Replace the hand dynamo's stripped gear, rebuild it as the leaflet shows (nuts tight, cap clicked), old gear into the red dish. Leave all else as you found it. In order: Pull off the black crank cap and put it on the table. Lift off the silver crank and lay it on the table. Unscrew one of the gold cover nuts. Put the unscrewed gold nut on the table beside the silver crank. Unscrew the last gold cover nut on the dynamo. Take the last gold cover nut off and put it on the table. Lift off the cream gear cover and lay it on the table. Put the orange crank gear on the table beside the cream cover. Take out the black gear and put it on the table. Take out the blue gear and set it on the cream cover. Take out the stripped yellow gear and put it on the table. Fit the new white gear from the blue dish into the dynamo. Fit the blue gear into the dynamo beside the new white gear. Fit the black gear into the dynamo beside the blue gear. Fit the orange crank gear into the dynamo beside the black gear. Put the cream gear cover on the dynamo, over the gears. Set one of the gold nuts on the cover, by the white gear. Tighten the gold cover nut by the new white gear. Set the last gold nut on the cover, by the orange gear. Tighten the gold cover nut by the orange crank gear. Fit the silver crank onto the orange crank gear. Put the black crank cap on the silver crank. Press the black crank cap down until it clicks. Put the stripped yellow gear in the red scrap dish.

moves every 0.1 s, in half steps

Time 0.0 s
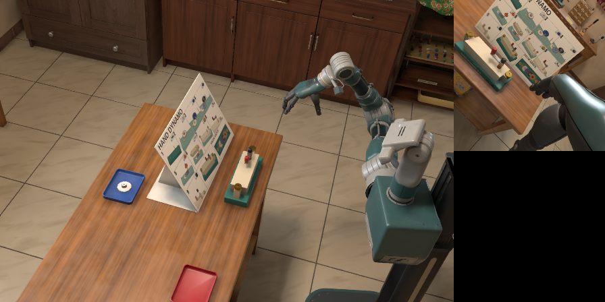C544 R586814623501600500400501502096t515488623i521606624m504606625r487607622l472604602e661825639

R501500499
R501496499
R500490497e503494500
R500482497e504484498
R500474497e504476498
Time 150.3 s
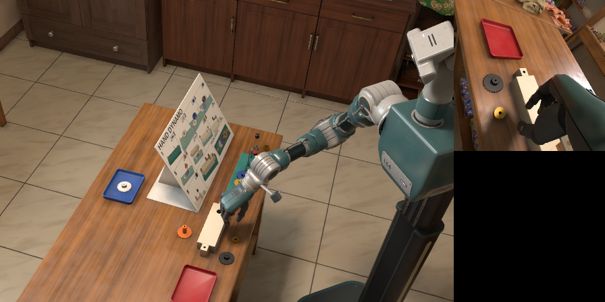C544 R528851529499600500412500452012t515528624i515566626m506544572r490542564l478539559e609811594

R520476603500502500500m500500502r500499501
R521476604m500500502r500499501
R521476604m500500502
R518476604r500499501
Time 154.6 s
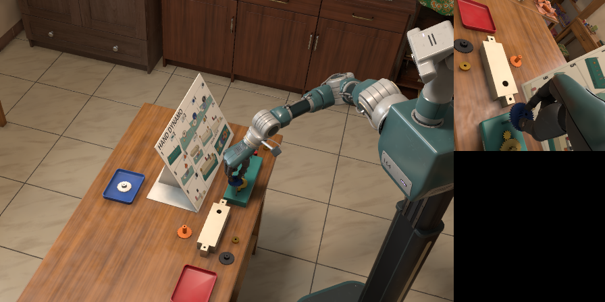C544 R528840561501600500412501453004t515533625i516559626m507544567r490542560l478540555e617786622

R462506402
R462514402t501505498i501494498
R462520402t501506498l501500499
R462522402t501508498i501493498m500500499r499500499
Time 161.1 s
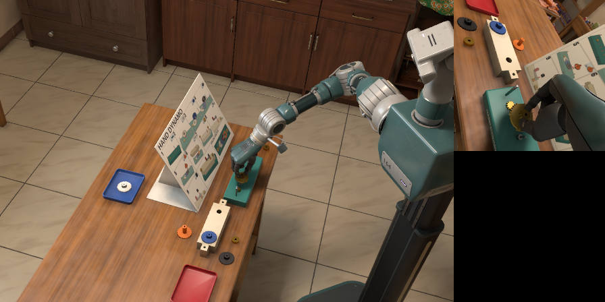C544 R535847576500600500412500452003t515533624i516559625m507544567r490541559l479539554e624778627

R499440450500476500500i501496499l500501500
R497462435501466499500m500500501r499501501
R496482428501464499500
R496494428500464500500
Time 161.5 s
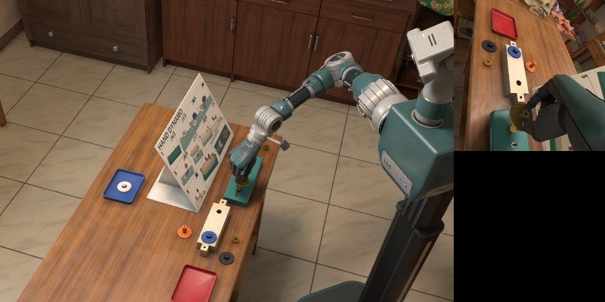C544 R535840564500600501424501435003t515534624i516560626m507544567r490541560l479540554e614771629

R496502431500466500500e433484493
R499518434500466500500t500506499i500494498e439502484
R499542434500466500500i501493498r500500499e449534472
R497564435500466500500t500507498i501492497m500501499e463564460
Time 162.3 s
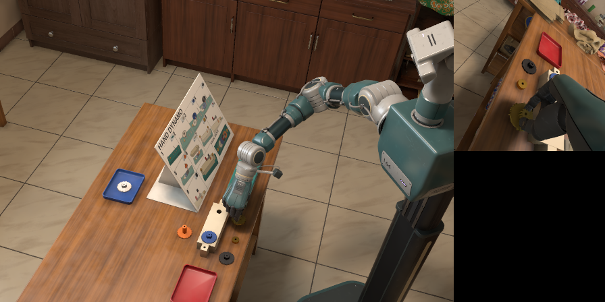C544 R533862537500600500463500407003t515534625i516559626m507545565r490542558l478541552e596788615

R502546491
R503528500500498500500
Rt501505498i501494498
Ri501496498m500500502r500500501l500500501
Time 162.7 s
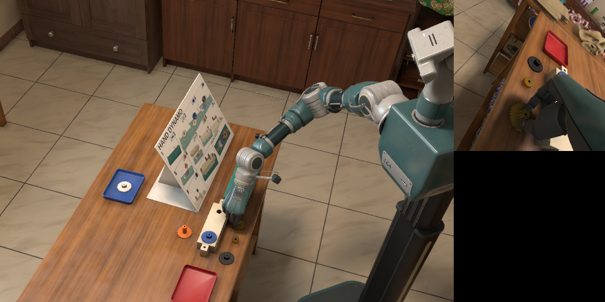C544 R533866537500600500464500407003t515534625i516559625m507545564r490542558l478541552e596791612

Rt501506498i501494498
Rt501507498
R503504500500502500500t500504499i500497499m500500499
R503502500t499500500i499500500r500500499l500500499
Rt500499500i500501500
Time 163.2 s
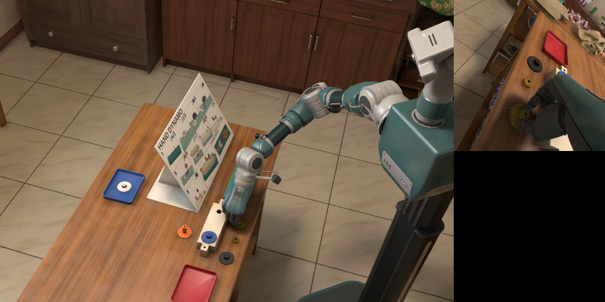C544 R533866537500600500464500407004t515533624i516559625m507545565r490542558l478541553e596791612

R503500500t500498500i500502500
Rt500497500i500503500
Rt500497500i499504500
R503488500t500495500i499505500
R504466498t500495500i499505500
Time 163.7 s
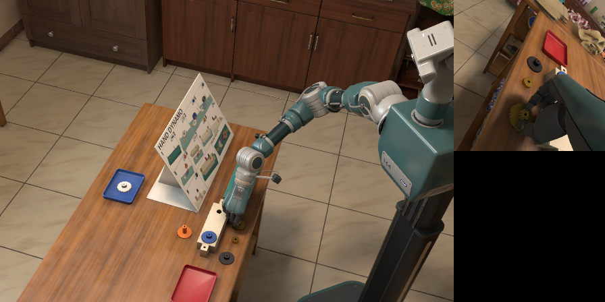C544 R533865537500600500463500407011t515528624i515564625m507545565r490542558l478541552e596791613

R501440499500506500500t501498500m500500502r500500502l501499502
R503420497500516500500i500501500m500498504r500498503l501499504
R503414497500526500500t500501500m500500503r500497504l500500503
R503418497500532500500m500498504r500498504l500500503
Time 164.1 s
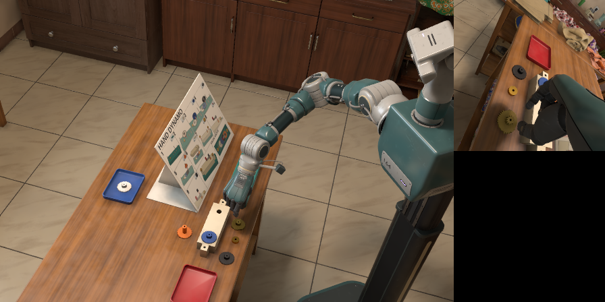C544 R533849537500600500451500413012t515528624i515566625m507544568r490540561l478541555e596784618

R503428497500532500500m500499504r500499503
R503440497500528500500l500500502
R503460497500520500500m499500502r500500502
R501480499m499500502l500500501
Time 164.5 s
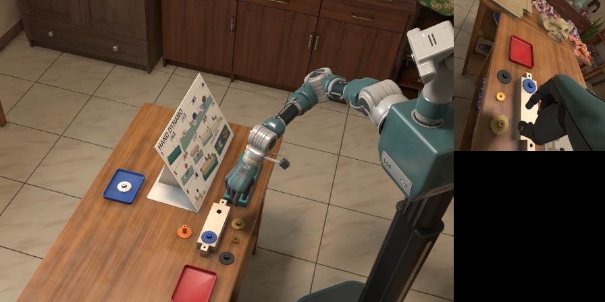C544 R533839537500600500437500422011t515528624i515566625m507542571r490539564l478541557e597781620

Rr500501502l501498502
Rm500501502
R504500498l501499501
B502501501
Rm500501501 B508503503
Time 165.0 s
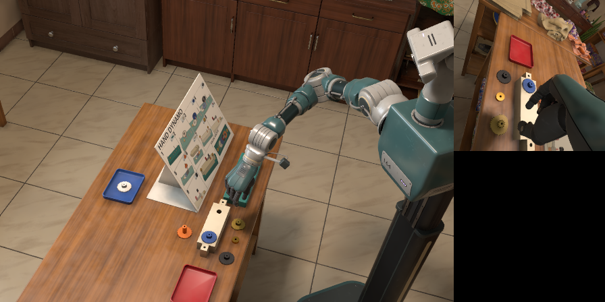C544 R533838537500600500437501423012t515528624i515566625m506543574r490540566l479539559e597781620

B518507506
B528511510
B537515514
B544518516
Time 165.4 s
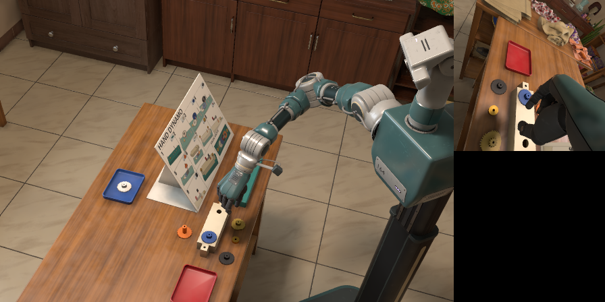C544 R525838526500600500439500421012t515528624i515566625m506543574r490540566l479539559e587782611

B550520518
B554522519
B556522520
B556523520
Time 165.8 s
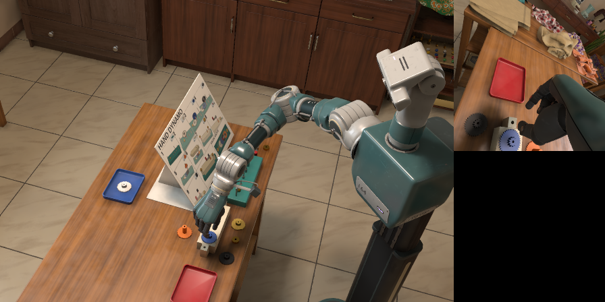C544 R508838502500600500443500418012t515528624i515566625m506543574r490540566l479539559e565781590

B554522520
B552522519
B548519517
B542517515
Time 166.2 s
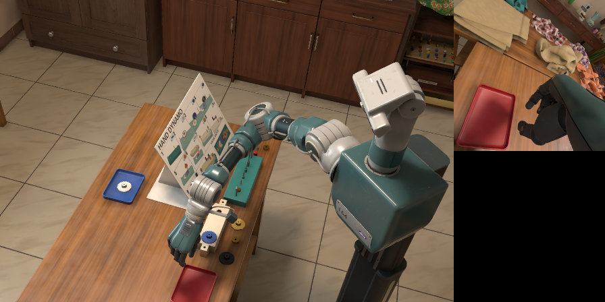C544 R492838476500600500448501415012t515528624i515566625m506543574r490540566l479539559e545781568

B534514513
B526511510
B517506506
hold
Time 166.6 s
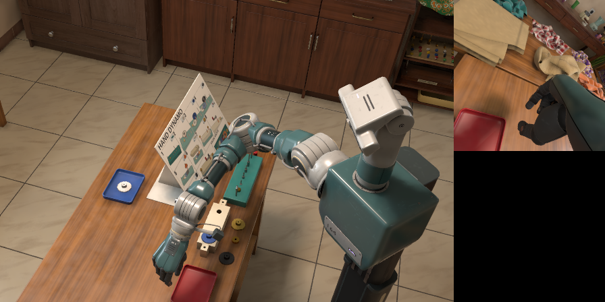C544 R484838462500600501450501413012t515528624i515566625m506543574r490540566l479539559e534781556

hold
hold
hold
hold
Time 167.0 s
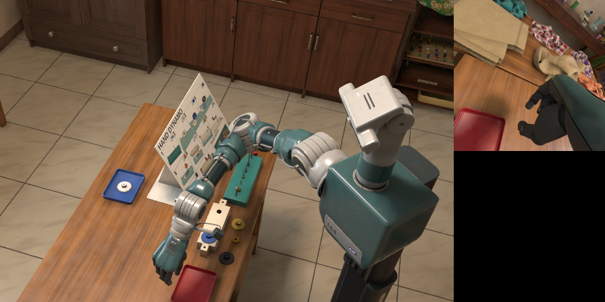C544 R485838463500600500450500413012t515528624i515566625m506543574r490540566l479539559e534781556

hold
hold
hold
hold
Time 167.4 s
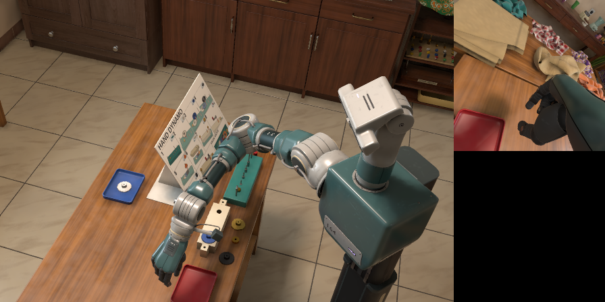C544 R484838463500600500450501413012t515528624i515566625m506543574r490540566l479539559e534781555

R500498500
R483494503502506504500
R450488513502514510500
R412476527502526515500
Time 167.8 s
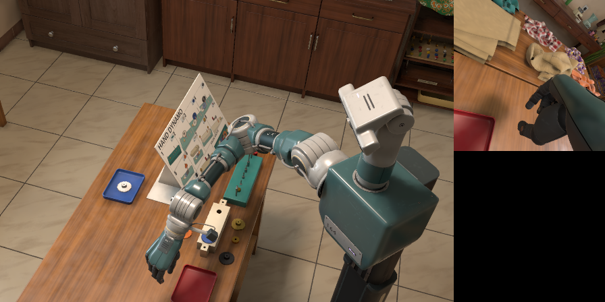C544 R477837465496600501445499417012t515528624i515566625m506543574r490540566l479539559e533782555

R376462546502538521500e492516485
R347444568502552527500e491524478
R330428596503564530500e488526472
R324412626500576533500e482524467
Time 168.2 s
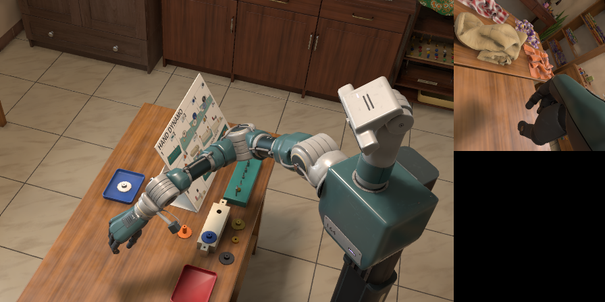C544 R443825481480598508418488444012t515528624i515566625m506543574r490540566l479539559e531786551

R329404658494588533500e479526461
R349404690488598530500e474528454
R382414713484604526500e471528449
R421434724480608522500e468524443
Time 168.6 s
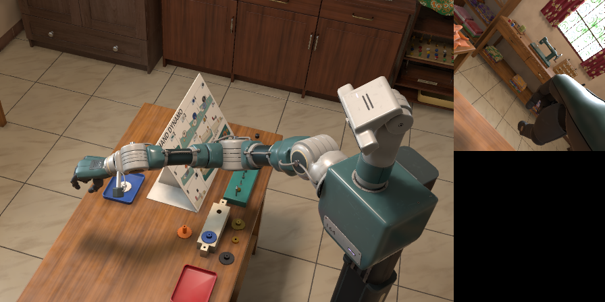C544 R413807522471594517406469512012t515528624i515566625m506543574r490540566l479539559e526791542

R461462722475610518500e465520441
R500496707472608512500e462516438
R530532680472604507500e462512435
R551560642472598501500e461504436
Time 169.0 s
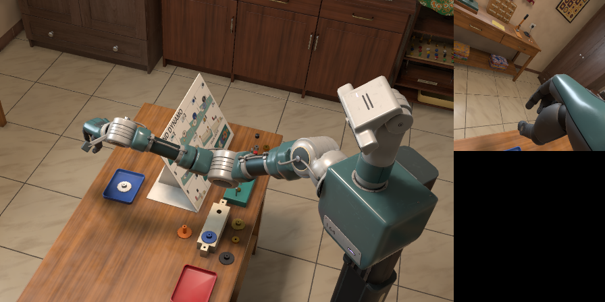C544 R413809563479596517443474578012t515528624i515566625m506543574r490540566l479539559e518794529

R562578601474590495500e459498438
R565586563476578491500e461492442
R562588527478566488500e464488448
R555582502481556488500e467484453
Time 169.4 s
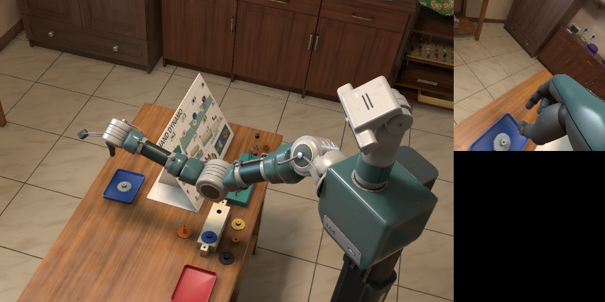C544 R426827574492599507490493599012t515528624i515566625m506543574r490540566l479539559e511794518

R545570487487544488500e470484462
R536552479490532490500e475486468
R526538478493522490500e481484480
R516520485495514493500e486484492
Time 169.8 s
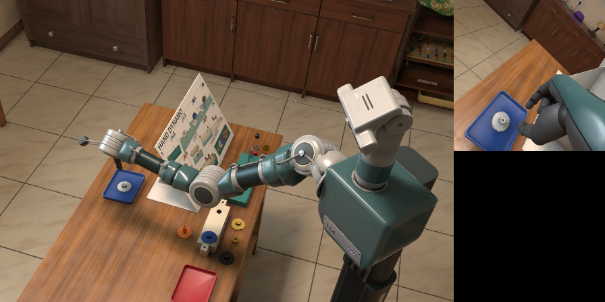C544 R432837570499600501510499599012t515528624i515566625m506543574r490540566l479539559e507792510

R510508493e492488500
hold
hold
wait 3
R504496501
